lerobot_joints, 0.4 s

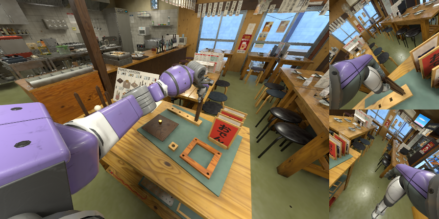R joints 85 88 -37 121 -97 82 -148, 421 -361 354, 0 0 -100, 100 0 0, 96, tips 15 -12 123, 21 106 124, 4 106 125, -13 107 122. L joints 92 30 -51 56 50 -67 16, 706 253 202, 0 0 -100, -100 2 0, 8, tips 15 -29 125, 16 -61 127, 6 -43 74, -10 -41 66. Torso joints 471. Base. Head 40 37. Camera 133 56 554, 61 51 -60, 65 -76 0
{"right_j1.pos": 84.7, "right_j2.pos": 88.1, "right_j3.pos": -36.7, "right_j4.pos": 121.0, "right_j5.pos": -96.7, "right_j6.pos": 82.1, "right_j7.pos": -147.6, "right_grip.pos": 100, "right_thumb_x.pos": 15.0, "right_thumb_y.pos": -12.0, "right_thumb_z.pos": 123.1, "right_index_x.pos": 21.1, "right_index_y.pos": 105.7, "right_index_z.pos": 124.2, "right_middle_x.pos": 4.0, "right_middle_y.pos": 106.3, "right_middle_z.pos": 125.3, "right_ring_x.pos": -12.5, "right_ring_y.pos": 106.7, "right_ring_z.pos": 121.6, "left_j1.pos": 92.1, "left_j2.pos": 30.1, "left_j3.pos": -51.3, "left_j4.pos": 56.4, "left_j5.pos": 49.7, "left_j6.pos": -67.4, "left_j7.pos": 16.5, "left_grip.pos": 8, "left_thumb_x.pos": 15.0, "left_thumb_y.pos": -29.0, "left_thumb_z.pos": 124.8, "left_index_x.pos": 15.6, "left_index_y.pos": -60.7, "left_index_z.pos": 126.6, "left_middle_x.pos": 6.2, "left_middle_y.pos": -43.4, "left_middle_z.pos": 74.2, "left_ring_x.pos": -10.2, "left_ring_y.pos": -40.6, "left_ring_z.pos": 66.3, "t1.pos": 471.0, "forward.pos": 0.0, "left.pos": 0.0, "turn_left.pos": 0.0, "pan.pos": 40.2, "tilt.pos": 37.1}

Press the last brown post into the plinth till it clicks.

{"right_j1.pos": 84.7, "right_j2.pos": 88.2, "right_j3.pos": -36.7, "right_j4.pos": 121.0, "right_j5.pos": -96.7, "right_j6.pos": 82.1, "right_j7.pos": -147.6, "right_grip.pos": 100, "right_thumb_x.pos": 14.9, "right_thumb_y.pos": -12.0, "right_thumb_z.pos": 123.1, "right_index_x.pos": 21.1, "right_index_y.pos": 105.6, "right_index_z.pos": 124.3, "right_middle_x.pos": 3.9, "right_middle_y.pos": 106.3, "right_middle_z.pos": 125.3, "right_ring_x.pos": -12.6, "right_ring_y.pos": 106.7, "right_ring_z.pos": 121.6, "left_j1.pos": 92.0, "left_j2.pos": 30.2, "left_j3.pos": -51.3, "left_j4.pos": 56.4, "left_j5.pos": 49.7, "left_j6.pos": -67.4, "left_j7.pos": 16.5, "left_grip.pos": 0, "left_thumb_x.pos": 18.0, "left_thumb_y.pos": -58.1, "left_thumb_z.pos": 113.1, "left_index_x.pos": 20.7, "left_index_y.pos": -32.3, "left_index_z.pos": 112.7, "left_middle_x.pos": 6.2, "left_middle_y.pos": -43.4, "left_middle_z.pos": 71.3, "left_ring_x.pos": -10.2, "left_ring_y.pos": -40.6, "left_ring_z.pos": 63.3, "t1.pos": 471.0, "forward.pos": 0.0, "left.pos": 0.1, "turn_left.pos": 0.0, "pan.pos": 40.3, "tilt.pos": 37.1}
